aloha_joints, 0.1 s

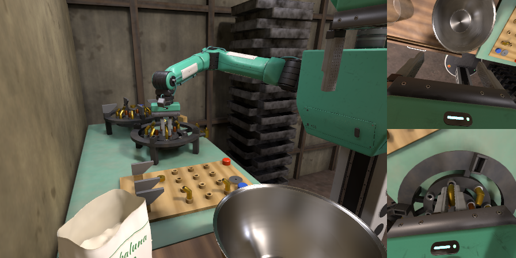R joints 110 59 -118 99 -81 78 -39, 589 -383 116, 0 0 -100, 97 -25 0, 14. L joints 137 51 -112 105 122 -98 50, 507 277 378, 0 0 -100, 0 -100 0, 110. Torso joints 572. Base. Camera 828 445 420, -38 -87 -32, -92 40 0
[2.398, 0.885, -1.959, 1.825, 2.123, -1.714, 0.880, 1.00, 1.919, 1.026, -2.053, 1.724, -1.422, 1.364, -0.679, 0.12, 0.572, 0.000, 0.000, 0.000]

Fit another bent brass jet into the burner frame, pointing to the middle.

[2.397, 0.885, -1.959, 1.827, 2.122, -1.713, 0.881, 1.00, 1.911, 1.024, -2.065, 1.721, -1.424, 1.346, -0.680, 0.00, 0.572, 0.000, 0.000, 0.000]
